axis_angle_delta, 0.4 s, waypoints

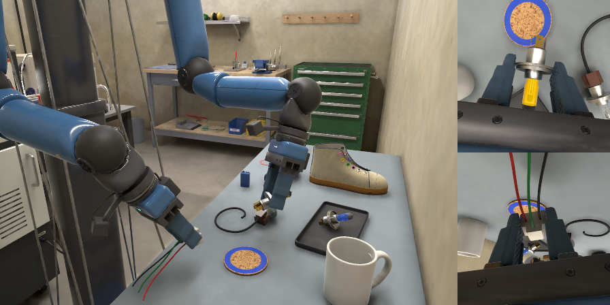R 370 -84 83, 33 47 -82, -94 27 -22, 30. L 450 90 109, -5 -39 -92, -74 63 -23, 44. Base. Camera 750 -472 436, -56 76 -33, 81 59 0

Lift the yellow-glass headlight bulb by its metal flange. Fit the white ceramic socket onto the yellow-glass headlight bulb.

right position: 1.4 1.0 0.8; rotation: 0.19 -0.42 -0.88 7.5; gripper: 0.0
left position: -3.0 -7.7 -0.9; rotation: -0.50 0.17 0.85 16.0; gripper: 3.4
base: 0.0 0.0 0.0
